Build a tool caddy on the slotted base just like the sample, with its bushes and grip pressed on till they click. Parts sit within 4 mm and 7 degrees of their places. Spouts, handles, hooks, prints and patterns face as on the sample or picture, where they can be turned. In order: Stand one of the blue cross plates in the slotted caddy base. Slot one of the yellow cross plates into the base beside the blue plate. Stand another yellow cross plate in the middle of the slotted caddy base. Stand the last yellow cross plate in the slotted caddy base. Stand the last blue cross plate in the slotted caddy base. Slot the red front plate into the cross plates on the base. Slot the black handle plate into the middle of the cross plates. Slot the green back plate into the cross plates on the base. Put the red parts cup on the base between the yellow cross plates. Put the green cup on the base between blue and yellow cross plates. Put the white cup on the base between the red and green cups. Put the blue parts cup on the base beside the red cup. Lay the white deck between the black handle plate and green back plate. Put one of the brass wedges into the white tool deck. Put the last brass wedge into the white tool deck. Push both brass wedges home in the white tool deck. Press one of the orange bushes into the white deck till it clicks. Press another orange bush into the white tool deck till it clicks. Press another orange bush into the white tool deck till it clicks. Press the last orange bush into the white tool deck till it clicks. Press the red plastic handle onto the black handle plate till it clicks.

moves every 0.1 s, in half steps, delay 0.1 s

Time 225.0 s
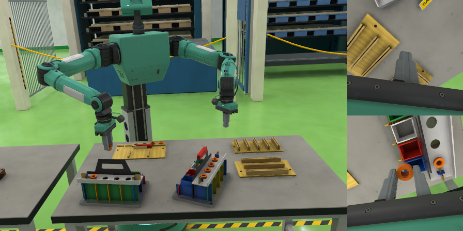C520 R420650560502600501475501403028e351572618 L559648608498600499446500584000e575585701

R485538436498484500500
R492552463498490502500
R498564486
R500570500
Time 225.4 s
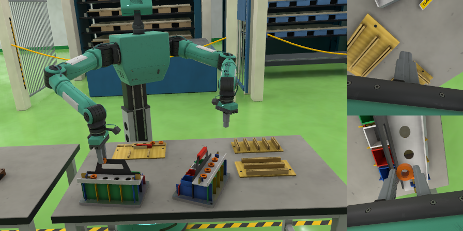C520 R417662546501600501485501401028e358577615 L559648608498600499446500584000e575585701

R500556504
R502536504
R502516504
R502504504
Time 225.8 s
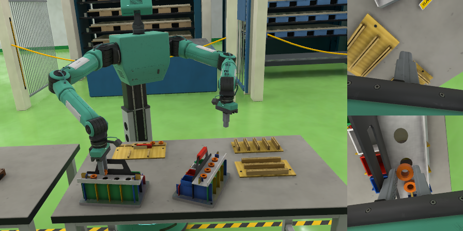C520 R417672547501600500485500401028e361582614 L559648608498600499446500584000e575585701

hold
hold
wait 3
R502494504
hold
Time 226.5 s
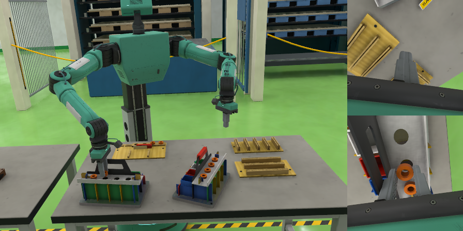C520 R417672547501600500485500401028e361582614 L559648608498600499446500584000e575585701

hold
hold
R502506500
R504514496498500500500
R504516498
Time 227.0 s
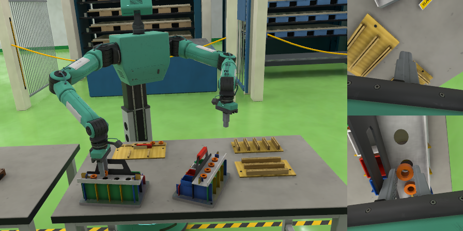C520 R417674546501600500485500401028e362583614 L559648608498600499446500584000e575585701

R502514502
R500514504
R499516506
R497520506
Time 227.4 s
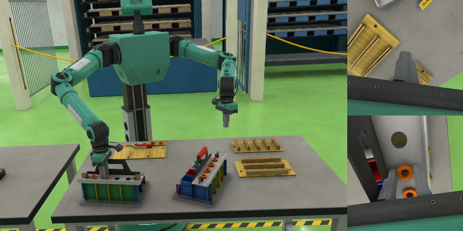C520 R418676546501600499485499401028e363584614 L559648608498600499446500584000e575585701

R497528508
R495536509
R495540509502498500500
R495542509
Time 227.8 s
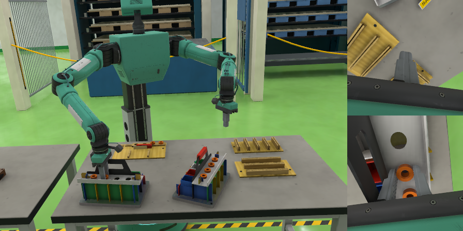C520 R418677546501600498485499401028e363585614 L559648609498600499447500584000e575585701

R495540509
R497530508
R497520508
R497510506
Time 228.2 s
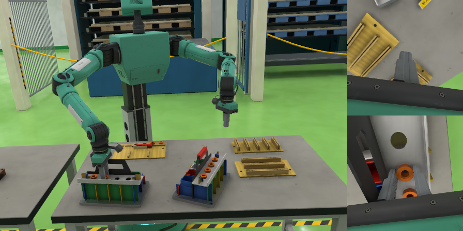C520 R418677546501600498485499401028e363585614 L559649608498600499446500584000e575585701

R499504506
R499502506
hold
hold
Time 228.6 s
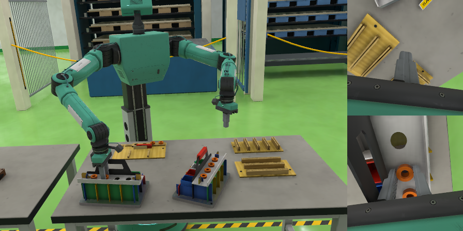C520 R418677546501600499485499401028e363585614 L559648608498600499446500584000e575585701

hold
R499494506
R499488506
R500488504
